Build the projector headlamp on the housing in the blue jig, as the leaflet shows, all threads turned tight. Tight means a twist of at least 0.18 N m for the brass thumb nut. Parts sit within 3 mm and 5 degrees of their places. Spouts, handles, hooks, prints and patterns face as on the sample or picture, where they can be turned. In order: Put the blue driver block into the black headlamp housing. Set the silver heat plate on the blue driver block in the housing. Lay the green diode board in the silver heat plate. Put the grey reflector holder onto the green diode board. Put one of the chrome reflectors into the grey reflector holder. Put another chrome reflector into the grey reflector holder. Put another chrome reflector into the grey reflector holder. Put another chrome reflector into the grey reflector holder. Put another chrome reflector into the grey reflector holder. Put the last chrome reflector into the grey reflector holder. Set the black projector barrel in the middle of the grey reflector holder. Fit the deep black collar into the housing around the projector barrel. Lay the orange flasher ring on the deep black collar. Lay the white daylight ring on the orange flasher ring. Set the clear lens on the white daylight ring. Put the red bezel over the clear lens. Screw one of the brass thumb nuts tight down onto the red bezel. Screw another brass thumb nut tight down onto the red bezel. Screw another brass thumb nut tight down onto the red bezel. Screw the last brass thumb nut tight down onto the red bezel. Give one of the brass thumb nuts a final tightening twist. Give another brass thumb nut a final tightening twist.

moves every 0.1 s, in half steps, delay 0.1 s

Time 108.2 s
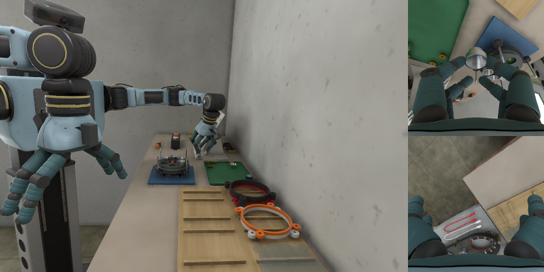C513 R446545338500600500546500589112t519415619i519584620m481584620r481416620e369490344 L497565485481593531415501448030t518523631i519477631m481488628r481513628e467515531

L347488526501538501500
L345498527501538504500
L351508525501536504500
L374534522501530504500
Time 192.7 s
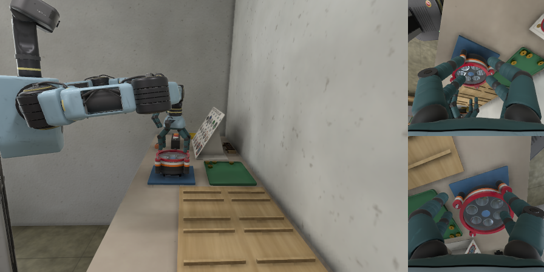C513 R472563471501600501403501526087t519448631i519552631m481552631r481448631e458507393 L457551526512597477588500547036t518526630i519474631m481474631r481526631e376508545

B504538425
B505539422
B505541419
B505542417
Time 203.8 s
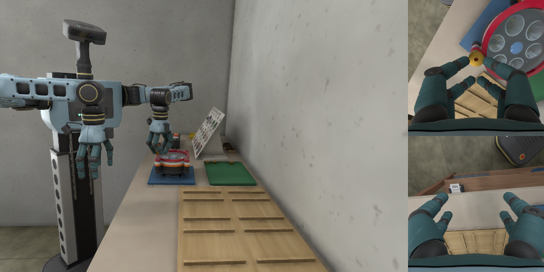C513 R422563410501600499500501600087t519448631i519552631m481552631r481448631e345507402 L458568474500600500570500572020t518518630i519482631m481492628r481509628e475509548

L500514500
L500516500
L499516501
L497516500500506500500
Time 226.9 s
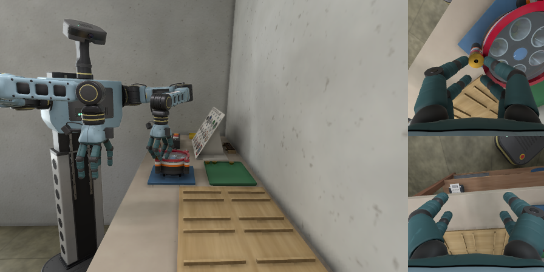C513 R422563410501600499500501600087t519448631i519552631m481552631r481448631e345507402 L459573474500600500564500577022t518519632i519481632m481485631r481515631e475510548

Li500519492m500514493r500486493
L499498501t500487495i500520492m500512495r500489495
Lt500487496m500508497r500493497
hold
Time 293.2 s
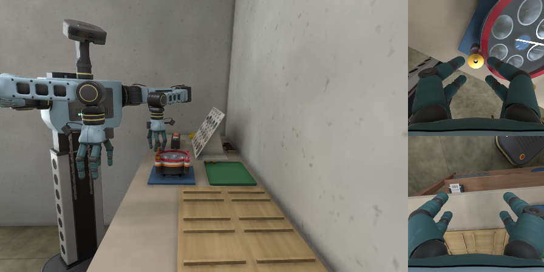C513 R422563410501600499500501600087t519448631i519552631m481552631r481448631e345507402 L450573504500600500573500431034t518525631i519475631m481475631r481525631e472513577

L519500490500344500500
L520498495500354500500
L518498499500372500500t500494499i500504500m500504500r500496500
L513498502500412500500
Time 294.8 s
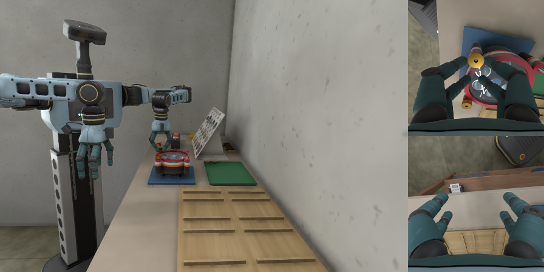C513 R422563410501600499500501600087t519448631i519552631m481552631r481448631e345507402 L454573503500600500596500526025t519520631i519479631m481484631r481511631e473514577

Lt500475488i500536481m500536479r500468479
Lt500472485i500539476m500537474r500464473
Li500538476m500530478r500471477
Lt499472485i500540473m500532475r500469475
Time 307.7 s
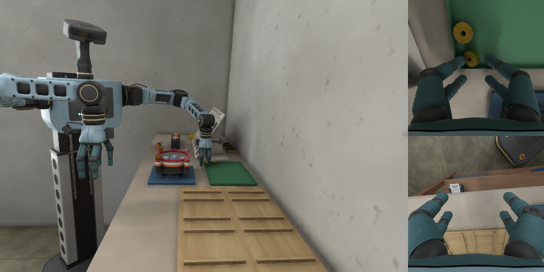C513 R422563410501600499500501600087t519448631i519552631m481552631r481448631e345507402 L506598531500600500509500400033t519525632i519475631m481476631r481524631e465521593

hold
L497496500t500501500i500499501m500498500r500502500
L499494499t500503500i500497501m500497500r500503500
L499490499i500497500
L501490499
hold
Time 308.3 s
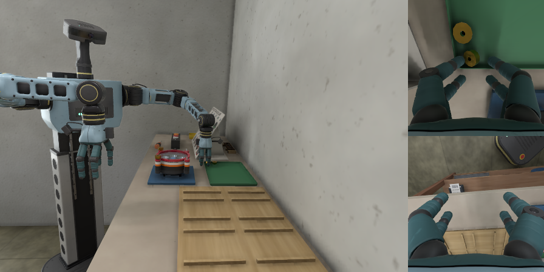C513 R422563410501600499500501600087t519448631i519552631m481552631r481448631e345507402 L506597531500600500509500400038t519527632i519473632m481473631r481527631e465521593

hold
hold
L497498500
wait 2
L497504503501500501500t500497499i500503499m500504499r500497499
L497508503t500493498i500509498m500510498r500491498
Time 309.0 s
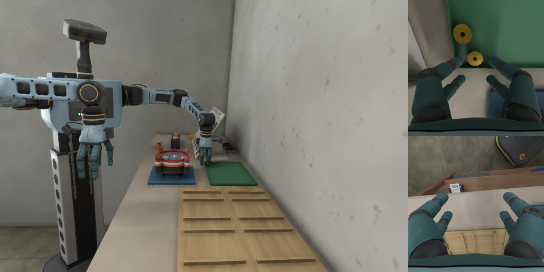C513 R422563410501600499500501600087t519448631i519552631m481552631r481448631e345507402 L507597531500600500509500400038t519527631i519473631m481473631r481527631e465521593

Lt500489500i500510500m500511500r500489500
L499504501t500489500i500511500m500511500r500489500
Lt500500501i500501500m500501500r500499500
Lt500496498i500508497m500508497r500493497
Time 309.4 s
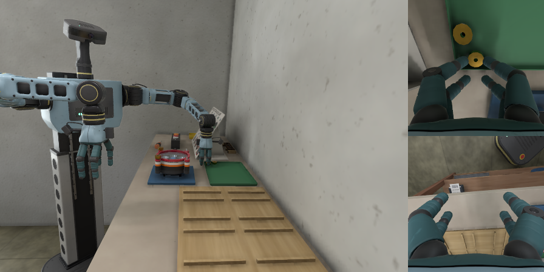C513 R422563410501600499500501600087t519448631i519552631m481552631r481448631e345507402 L507598531499600500509500400021t519518631i519481631m481484631r481517631e466521592

Lt500491496i500516494m500514494r500487495
L497496500t500488495i500518493m500517493r500484493
L497480500t500488496i500518494m500513495r500487495
L496458499501498499500t500487496
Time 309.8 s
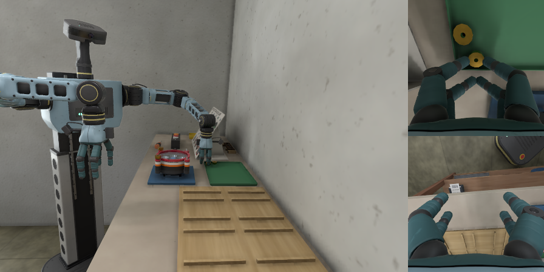C513 R422563410501600499500501600087t519448631i519552631m481552631r481448631e345507402 L507597531499600500509500400019t519517630i519482630m481495626r481507627e466521592

L495430489501486499500t500488496i500518493
L490406476500466500500i500519493
Re504500501 L484398454500436500500e510476482
L478402437500410500500
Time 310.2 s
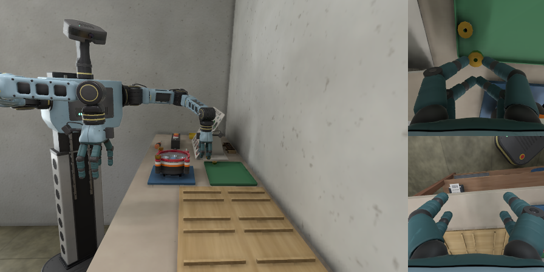C513 R422563410501600499500501600087t519448631i519552631m481552631r481448631e345507402 L506585528500600500524500403018t519516630i519482631m481495627r481507627e466519593

L474410425500394500500
L473418420500386500500
L472430419500382500500
L470440418500380500500
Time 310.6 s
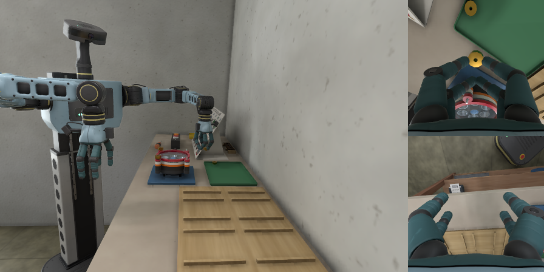C513 R422563410501600499500501600087t519448631i519552631m481552631r481448631e345507402 L502572516500600500574500433018t519516630i519482631m481495627r481507627e469515585

L470454418500380500500
L470468418500380500500e522482431
L470482418499380499500e519484431
L470492418499380499500e517484428
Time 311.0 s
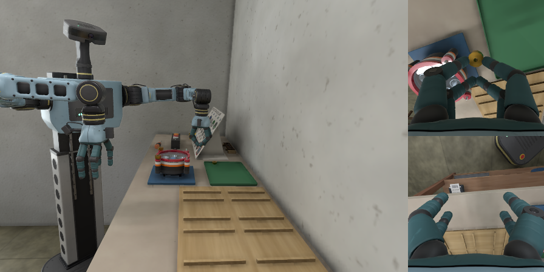C513 R422563410501600499500501600087t519448631i519552631m481552631r481448631e345506402 L499566505500600500599501484018t519516630i519482631m481495627r481507627e472513578

L470500418499380499500e514488428
L470504418497380500500e511490428
L472506419497380500500
L470508420499382501500
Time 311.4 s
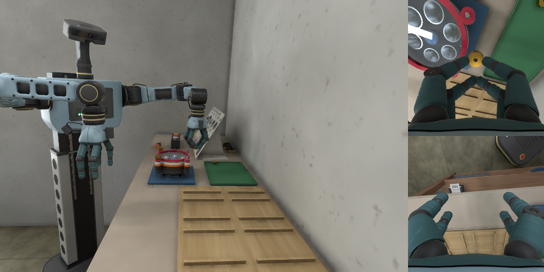C513 R422563410501600499500501600087t519448631i519552631m481552631r481448631e345506402 L494566490500600500584500555018t519516630i519482631m481495627r481507627e475510564

L473508426499390501500
L476506435500404500500i500520492
L482504456499434499500
hold
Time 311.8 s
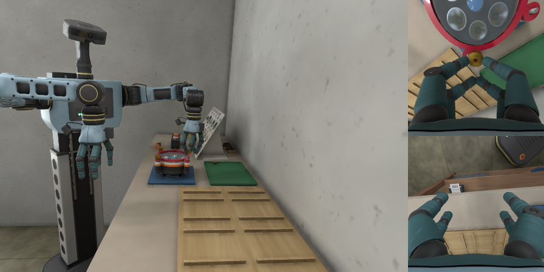C513 R422563410501600499500501600087t519448631i519552631m481552631r481448631e345506402 L490568479500600500543500590018t519517630i519482631m481495627r481507627e475510554

L496500493499484499500
L497498500
L499498501
hold
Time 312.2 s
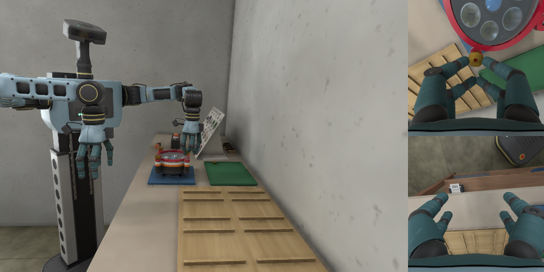C513 R422563410501600499500501600087t519448631i519552631m481552631r481448631e345506402 L490568478500600500537500593018t519517630i519482631m481495627r481507627e475510553

hold
L501500501
L501502501
L501506501
L501506501
L499510501
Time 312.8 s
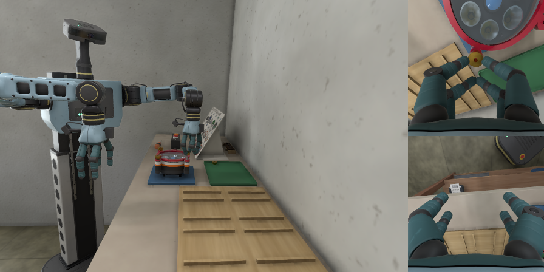C513 R422563410501600499500501600087t519448631i519552631m481552631r481448631e345506402 L490568478500600500537500593018t519517630i519482631m481495627r481507627e475510553

L499512501
L499516501
L499516501500506500500
L496512496500536500500
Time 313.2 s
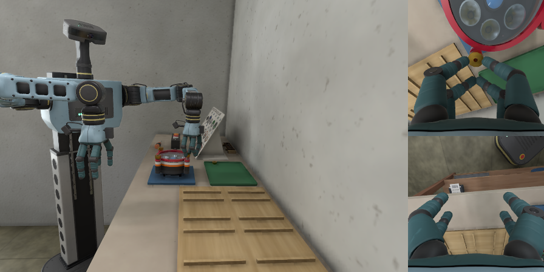C513 R422563410501600499500501600087t519448631i519552631m481552631r481448631e345506402 L491571477500600500537500593018t519517630i519482631m481495627r481507627e475511553

L492506491500574500500
L486500486500612500500
L480500486500636500500
L476500487500650500500e499500484
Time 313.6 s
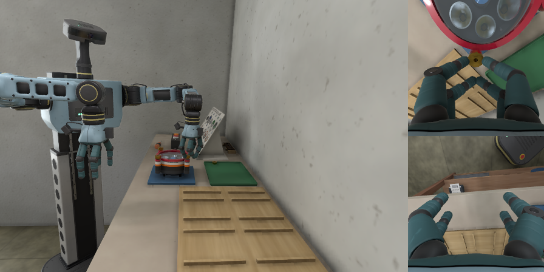C513 R422563410501600499500501600087t519448631i519552631m481552631r481448631e345506402 L490572476500600500571500571018t519517630i519482631m481495627r481507627e475512551

L475500491500656500500e499498487
L472500497500660500500
L472500502500660500500
L473500509500660500500t500490497i500520491
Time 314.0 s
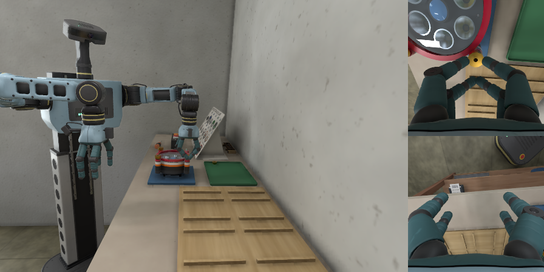C513 R422563410501600499500501600087t519448631i519552631m481552631r481448631e345506402 L486572474499600500600501505018t519517630i519482631m481495627r481507627e475512550

L477500514500660500500
L480500519500660500500
L484500521500660500500
L490500524500660500500e501502521
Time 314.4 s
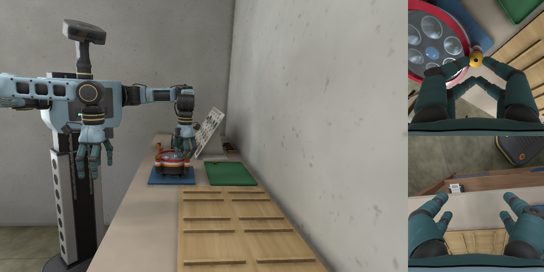C513 R422563410502600499500501600087t519448631i519552631m481552631r481448631e345506402 L482572476499600500568501426018t519517631i519483630m481495627r481507627e476513552

L494500525500660500500e501500521
L501500527500660500500e500496523
L505500526500660500500
L511500523500660500500
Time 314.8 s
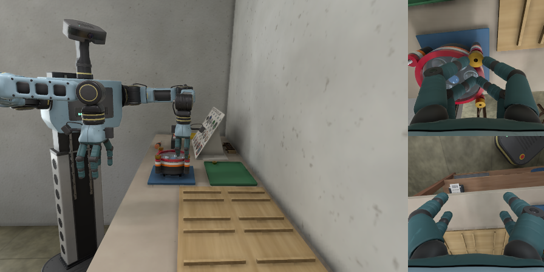C513 R422563410501600499500501600087t519448631i519552631m481552631r481448631e345507402 L481572480500600501476501403018t519517631i519482630m481495627r481507627e476513557

L517498520500660500500
L521500516500660500500
L522500512500660500500
L524500505500660500500
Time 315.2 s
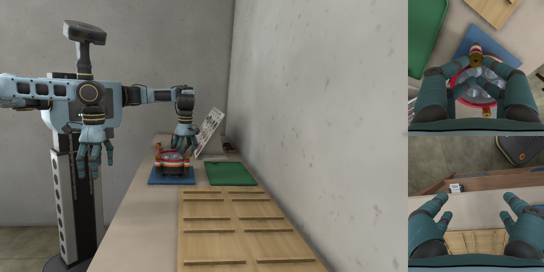C513 R422563410501600499500501600087t519448631i519552631m481552631r481448631e345507402 L484572484500600500410500456018t519517631i519483630m481495627r481507627e476514560

L525500500500660500500e500498497
L524500493500660500500
L523498489500658500500
L517498486500648500500
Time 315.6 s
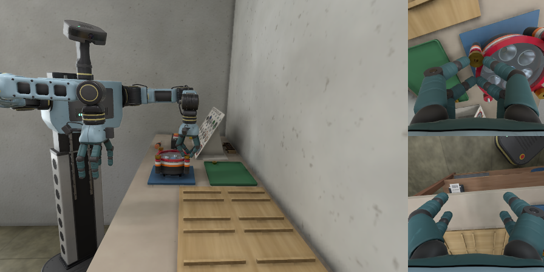C513 R422563410501600499500501600087t519448631i519552631m481552631r481448631e345507402 L487572484500600500405500530018t519517631i519483630m481495627r481507627e476514560

L513498485500630500500
L507500487500590497500
L502498493500552497500
hold
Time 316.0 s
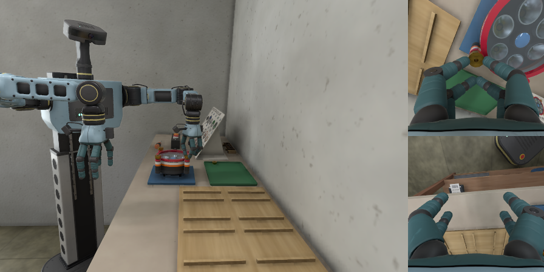C513 R422563410501600499500501600087t519448631i519552631m481552631r481448631e345507402 L490572482500600500452500588018t519517631i519483630m481495627r481507627e476515557

hold
L499500501
L499500501500500500500
hold
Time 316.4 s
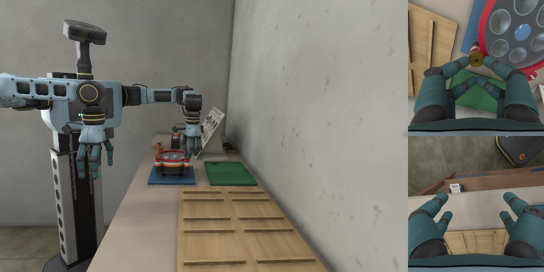C513 R422563410501600499500501600087t519448631i519552631m481552631r481448631e345507402 L490572481501600500457500590018t519517631i519483630m481495627r481507627e476515557

Lt500491497i500515495m500505498r500494498
Lt500497499i500505498m500502499r500498499
Lt500501500i500499500m500499500r500501500
Lt500503500i500497500m500497500r500503500
Lt500505500i500495500m500495500r500505500
Lt500508500i500491500m500486502r500512502
Lt500505500i500494500m500485503r500513503
Li500497500m500487503r500512503
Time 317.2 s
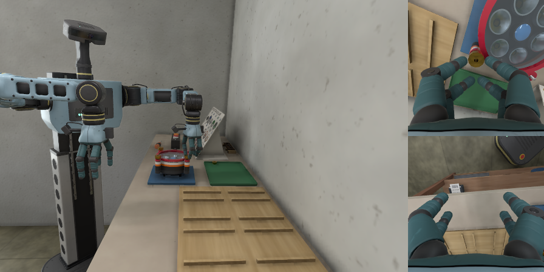C513 R422563410501600499500501600087t519448631i519552631m481552631r481448631e345507402 L490572482500600500457500590029t519523631i519477630m481489628r481512628e476515557

L497498503500494500500m500492502r500508502
L494498506500464500500
L489498511500428500500m500497501r500503501
L483498514500390500500
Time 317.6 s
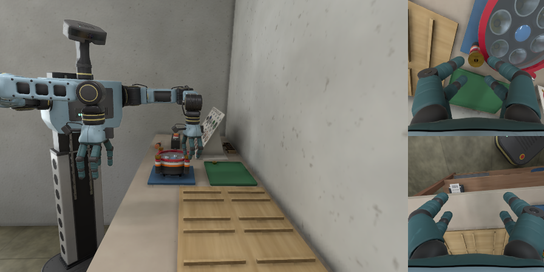C513 R422563410501600499500501600087t519448631i519552631m481552631r481448631e345507402 L490572482500600500453500588035t519526631i519474631m481476630r481524631e476515557

L479498515500366500500e500494508
L476498512499352499500e500494508
L474498508499346499500e500492503
L475500502499344499500e500498500
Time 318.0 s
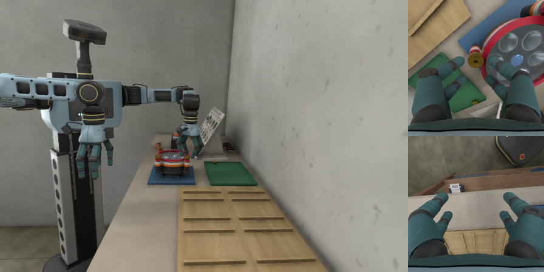C513 R422563410501600499500501600087t519448631i519552631m481552631r481448631e345506402 L487572484501600500405501532035t519526631i519474631m481475631r481525631e476514560

L473500498499342501500e500496492
L475500491499342501500
L476498487499342501500
L480498483500344500500
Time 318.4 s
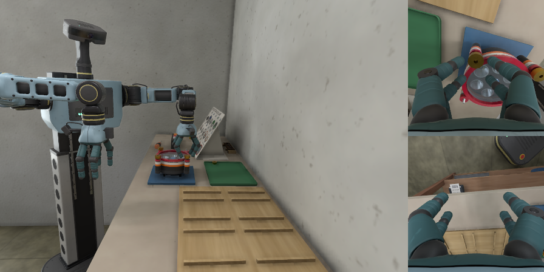C513 R422563410501600499500501600087t519448631i519552631m481552631r481448631e345506402 L483572483500600500414500449035t519526631i519474631m481475631r481525631e476514559

L483498480500344500500
L489500477500344500500
L495500477499342499500e499492473
L500500477499342499500
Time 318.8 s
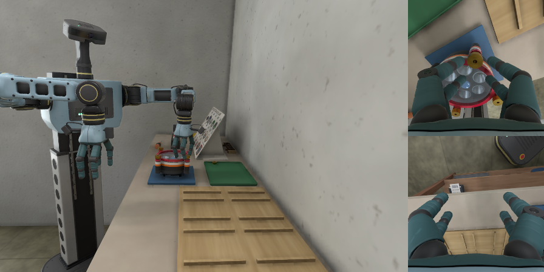C513 R422563410501600499500501600087t519448631i519552631m481552631r481448631e345506402 L481572480500600501482500402035t519526631i519474631m481475631r481525631e476514556

L505498479499342499500
L509498480500342500500
L513498482500344500500
L517498486500344500500
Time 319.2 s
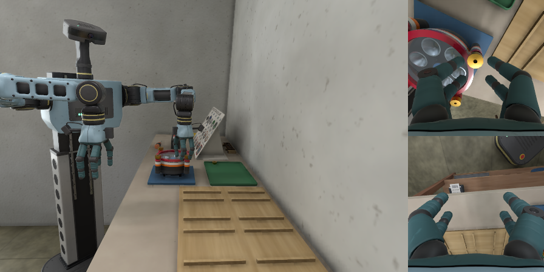C513 R422563410501600499500501600087t519448631i519552631m481552631r481448631e345506402 L482572476500600500563501423035t519526631i519474631m481475631r481525631e476513552

L521498490500344500500
L521498496499342499500e499494490
L524500502499344499500e499490496
L521500505499354499500e499492499
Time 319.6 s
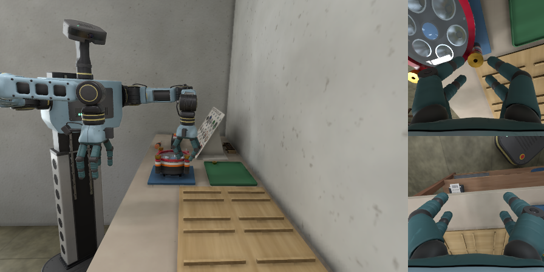C513 R422563410501600499500501600087t519448631i519552631m481552631r481448631e345506402 L485572474499600500599501487035t519526631i519474631m481475631r481525631e475513550

L517500509500372500500t500494500i500505501m500506500r500494500
L510498507500412500500t500488500i500511501m500512500r500488500
L506498506500450500500i500511500m500511500r500489500
Lt500495500i500505500m500505500r500494500
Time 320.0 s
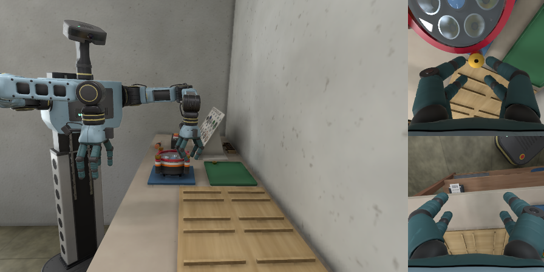C513 R422563410501600499500501600087t519448631i519552631m481552631r481448631e345507402 L488572475500600500583500555026t519520631i519478631m481479631r481521631e475512551

Lt500497499i500504499m500502499r500497499
Lt500492496i500512495m500508496r500492496
Lt500487495i500519492m500515493r500485493
Lt500486494i500521491m500517492r500484492
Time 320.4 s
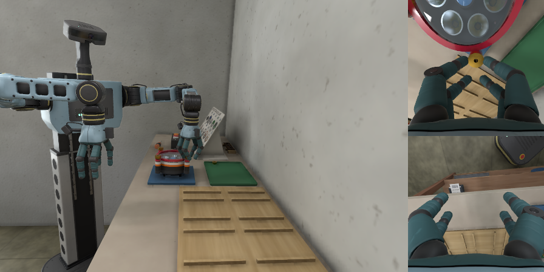C513 R422563410501600499500501600087t519448631i519552631m481552631r481448631e345507402 L489572476500600500578500563021t519518631i519481632m481486630r481513630e475512551

Lm500511495r500489495
hold
Lt500487495
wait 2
L493498498500536500500
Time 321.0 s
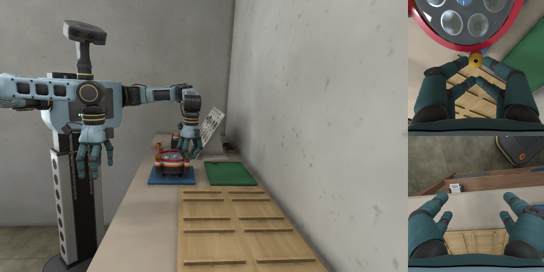C513 R422563410501600499500501600087t519448631i519552631m481552631r481448631e345507402 L489572476500600500578500563019t519517631i519482631m481494627r481506627e475512551

L487498496500574500500
L480498494500612500500
L476498495500636500500
L473498501500648500500
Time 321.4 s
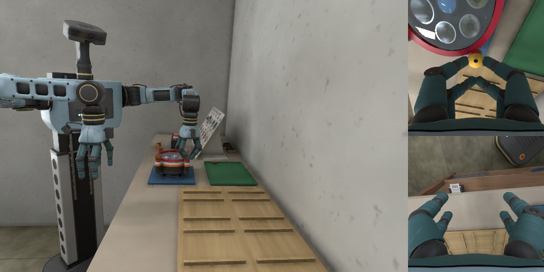C513 R422563410501600499500501600087t519448631i519552631m481552631r481448631e345507402 L487572475500600500598500518019t519517631i519482631m481494627r481506627e475512551

L473498507500654500500
L474498511500656500500e501502507
L479498515500656500500e501500510
L483498520500658500500e501500513
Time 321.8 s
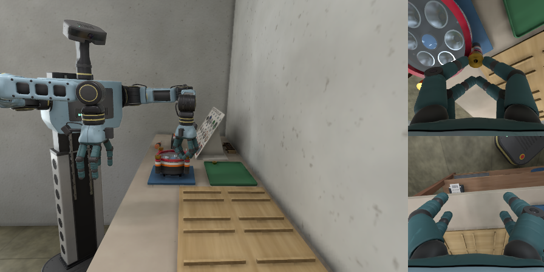C513 R422563410501600499500501600087t519448631i519552631m481552631r481448631e345506402 L483572475499600500579501438019t519517631i519482631m481494627r481506627e476513552

L486498522500658500500e501502516
L491498525500658500500e501504518
L497498525500656500500e501504521
L502498525500656500500e500500520
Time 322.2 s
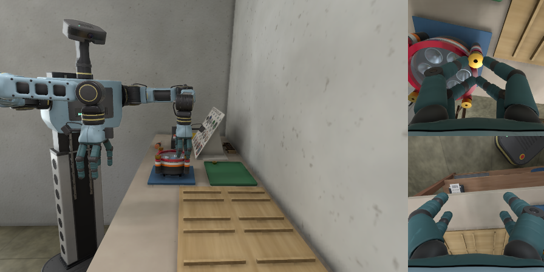C513 R422563410502600499500501600087t519448631i519552631m481552631r481448631e345506402 L481572479499600500504500400019t519517631i519482631m481494627r481506627e476513555

L508498526500656500500
L512498521500658500500
L517498520500658500500
L520498514499658499500
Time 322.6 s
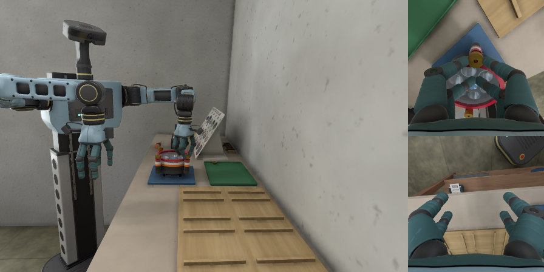C513 R422563410502600499500501600087t519448631i519552631m481552631r481448631e345507402 L483572483500600501427500431019t519517631i519482631m481494627r481506627e476514559

L524498510499658499500
L524498505500656500500e500500503
L524498499500656500500e500496494
L524498493500656500500
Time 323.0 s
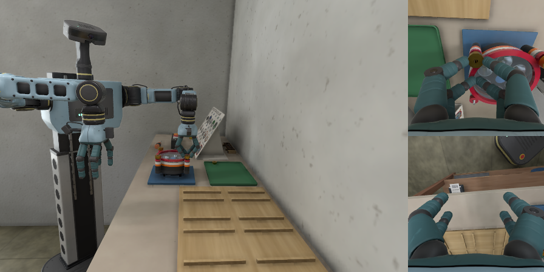C513 R422563410501600499500501600087t519448631i519552631m481552631r481448631e345507402 L486572484500600500400500500019t519517631i519482631m481494627r481506627e476515560

L521498488500656500500
L519498485499646499500
L513498485499628499500t500490496i500515494m500506497r500494497
L507498487499588499500t500497499i500505498m500502499r500498499
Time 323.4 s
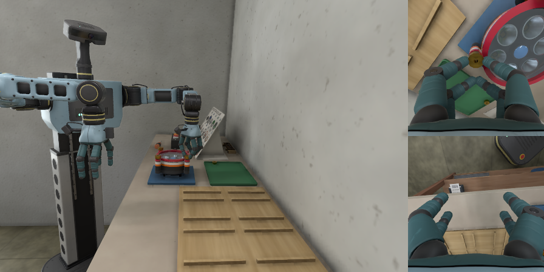C513 R422563410501600499500501600087t519448631i519552631m481552631r481448631e345507402 L490573482500600500439500579019t519517631i519482631m481494627r481506627e476515558

L503498492500550500500t500501500i500499500m500499500r500501500
Lt500503500i500497500m500497500r500503500
Lt500504500i500495500m500495500r500505500
Lt500508500i500492500m500487502r500513502
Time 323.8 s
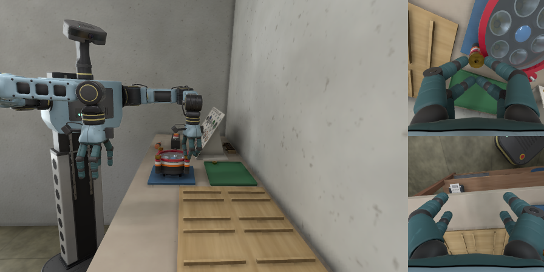C513 R422563410501600499500501600087t519448631i519552631m481552631r481448631e345507402 L490572481500600500457500590025t519521631i519480631m481491627r481508627e476515557

Li500495500m500486503r500514503
Lt500503500m500488503r500513503
Lm500492502
Lr500505501
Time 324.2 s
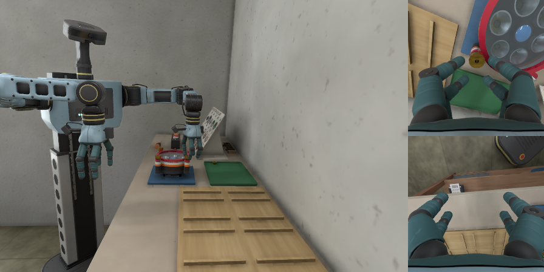C513 R422563410501600499500501600087t519448631i519552631m481552631r481448631e345507402 L490572481500600500457500590035t519526631i519475631m481478630r481522630e476515557

Lm500497501
hold
hold
L494498506500464500500
L491498511500426500500
